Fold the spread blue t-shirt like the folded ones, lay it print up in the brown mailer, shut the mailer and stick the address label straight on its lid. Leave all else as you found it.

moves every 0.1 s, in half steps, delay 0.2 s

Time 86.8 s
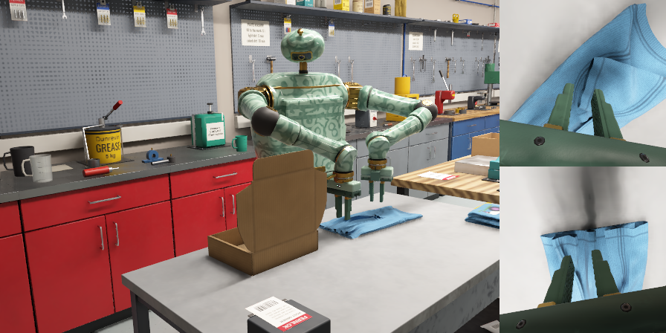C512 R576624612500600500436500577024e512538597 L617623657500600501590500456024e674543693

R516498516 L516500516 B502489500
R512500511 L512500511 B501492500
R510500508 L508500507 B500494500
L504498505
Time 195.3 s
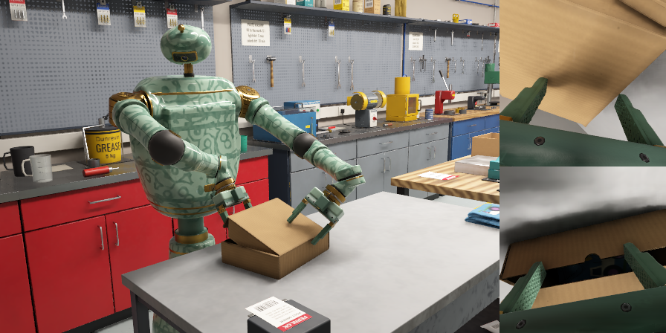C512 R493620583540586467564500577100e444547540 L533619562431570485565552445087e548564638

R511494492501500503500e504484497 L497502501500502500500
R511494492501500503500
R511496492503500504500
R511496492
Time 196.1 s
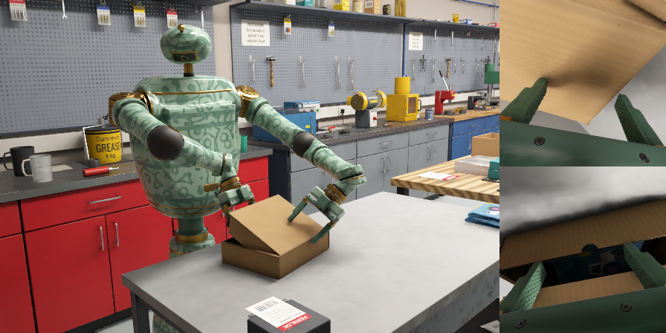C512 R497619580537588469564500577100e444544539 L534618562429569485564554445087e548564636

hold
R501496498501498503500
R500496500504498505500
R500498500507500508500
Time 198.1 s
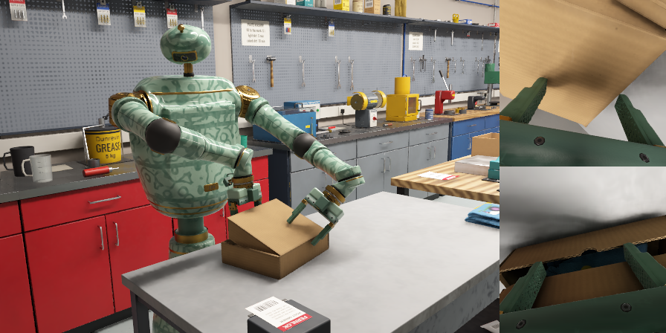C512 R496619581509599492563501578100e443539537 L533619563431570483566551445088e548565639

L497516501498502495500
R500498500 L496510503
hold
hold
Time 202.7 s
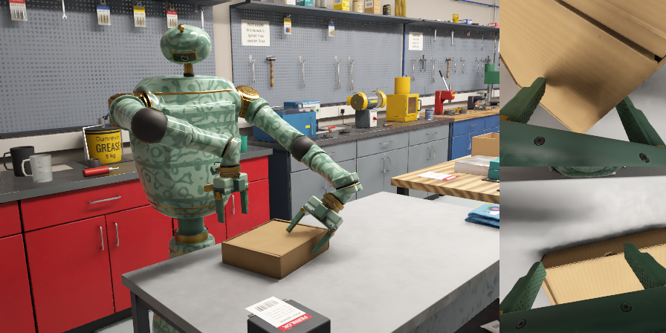C512 R484610580504600496563501578100e436532532 L533625562434573482567547443090e547567639

L492494502
L488498505
L485500506
L484500505
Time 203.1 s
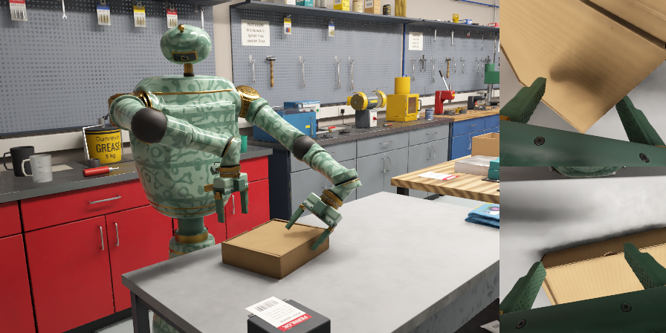C512 R484610580504600496563501578100e436532532 L532623563434573482568547443090e548568641

L479500504
L477498503
L479498504
L484500505
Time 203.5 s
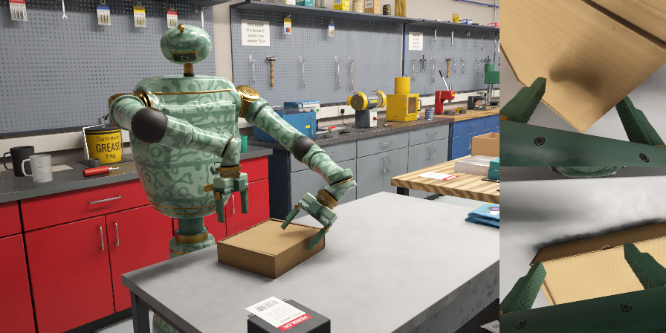C512 R484610580504600496563501578100e436532532 L528623564434573482568547443090e549569643

L487500502
L490500501
hold
hold
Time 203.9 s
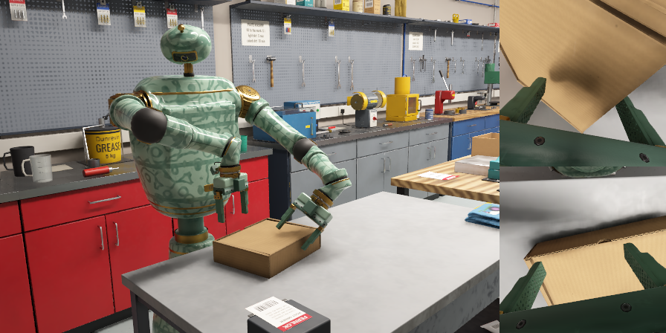C512 R484610580504600496563501578100e436532532 L525623564434573482568547443090e549570644

hold
R497496496497494498497
R494492490491490495493 L500498500
R490488481488484493500 L501498498
R490486474484480491495 L502496497
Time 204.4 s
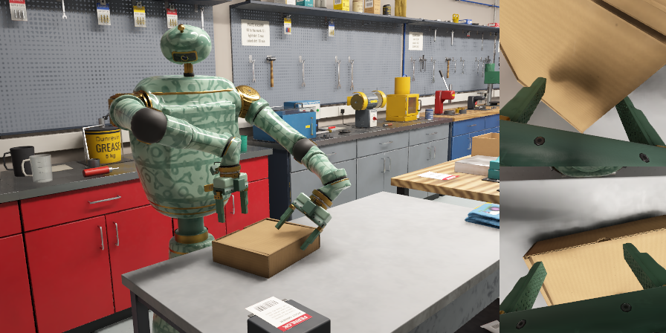C512 R484609579505600494561502579093e435531532 L525623564434573482567547443090e549570644

R486484467482478492500 L502494497
R485484462480476491493 L501494498
R485484457481474489500 L501494498
R483486456480476491494 L501492498
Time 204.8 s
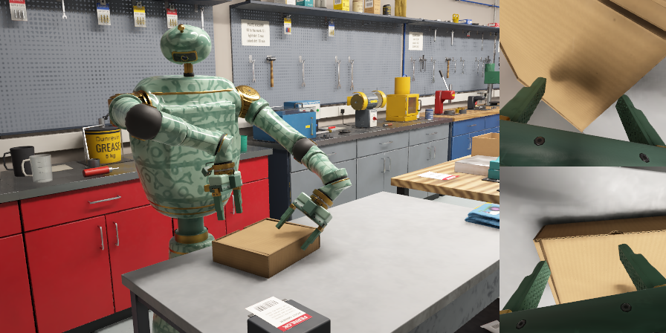C512 R482606573512598484549508587081e430528530 L526623564434573482567547443090e548570643

R483486452477476492500 L500490500
R483486447476476494493 L502490501
R480488441476478494500 L502490501499500497500
R480488434475478495492 L502490501
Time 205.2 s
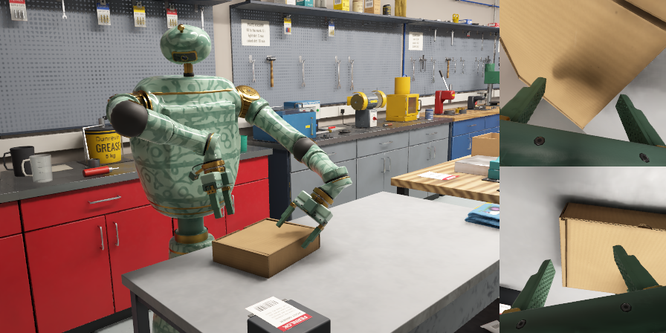C512 R479604565521594473535518592075e424526527 L526621563434573482567547443090e549569643

R477488430475478495500 L501488503500500496500
R481488428475478495494 L502484505499500493496
R483492429475478495500 L503480506499500493500
R485494428475478495494 L503478506501502494500
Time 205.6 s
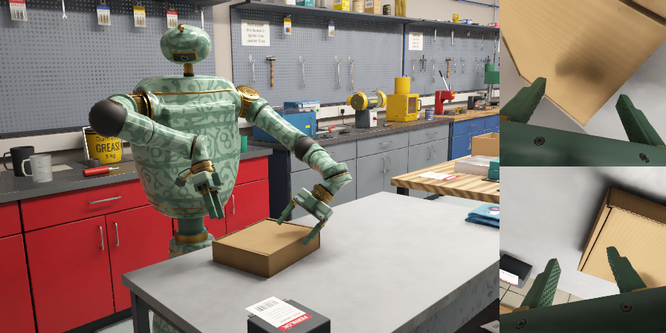C512 R473601549531586460518536592054e406526525 L526619564436575481569545443089e551568645

R488496427472480496500 L503476506501502494500
R490498428471482498495e442516505 L503476506499502493494
R491500429470482500500e449516506 L504476509499502493500
R495502426470482500496e452520508 L503476511500502491496e517482510
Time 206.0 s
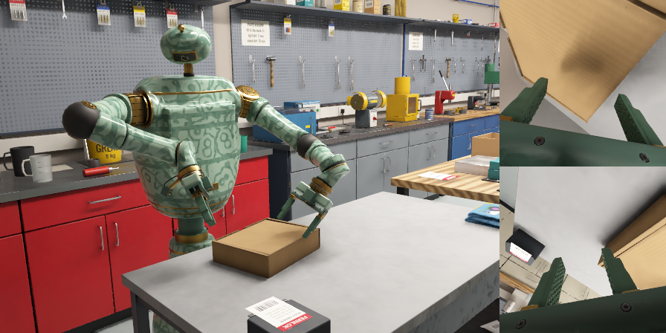C512 R470600535539578451506550586048e395527525 L527615565439577482570542443086e553566646

R499504428470482500500 L503478515501502487500e520478513
R502504430470482500497e468516508 L502480522502502480494
R506504435470484500500 L498480536502504476500
R509504439470486500500 L493480549501504473492
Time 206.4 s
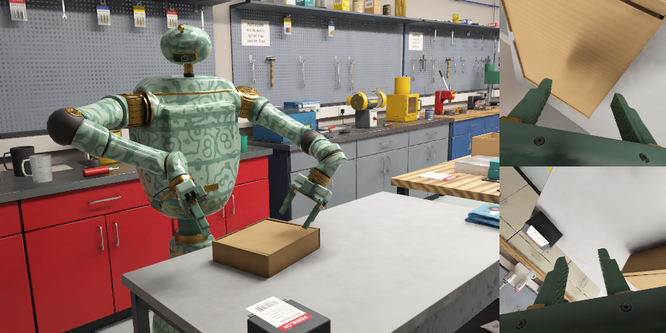C512 R469600520546567442495568574039e385530527 L528610567445582482573536442076e557563649

R512506441470486501500e496522503 L487482564499504472500
R516506443470488504495e499526502 L482480574501506473491
R517506445471488502500e509520500 L480480581501506473500
R517506450472488501500e517514498 L479480582503504474493
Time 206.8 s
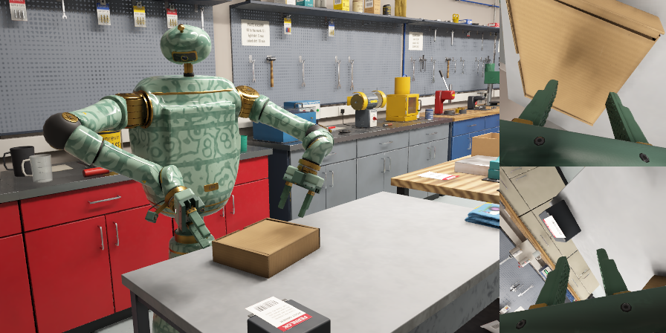C512 R471602504552552433485583553031e383535528 L527606579464592483577519440053e564558660

R517508457474490502500 L478484581504504477500
R518508464478492502500 L480486573502504480496
R517504473483494502500 L486488558502504485500
R512502482488496500500 L489492544501502489500
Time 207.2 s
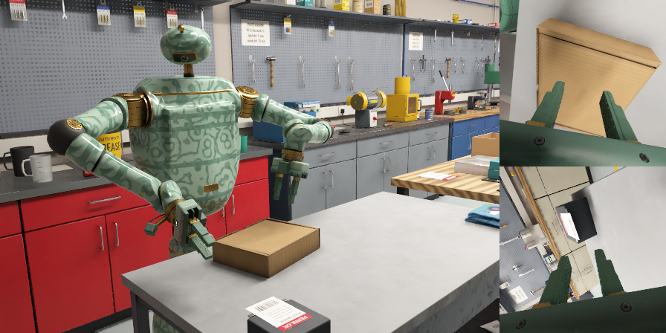C512 R474604493557540428479592534031e386538527 L522601596481597484578505437042e568553669

R508502490494498499500 L494496524
hold
hold
hold
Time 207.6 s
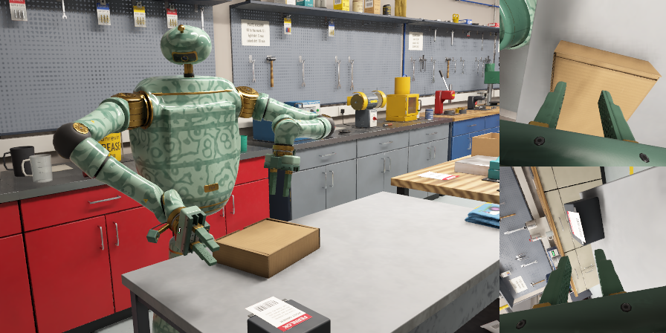C512 R476604490559535427478594527031e388539527 L521600603487598484577500437042e569552672

B501500500
B506500500
B512500500
B517500500
